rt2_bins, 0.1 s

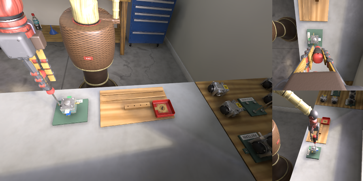R 634 -52 254, 2 0 -100, 99 13 2, 30. Camera 952 172 601, -61 17 -77, 12 98 13

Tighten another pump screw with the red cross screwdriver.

0 128 128 128 128 128 162 213
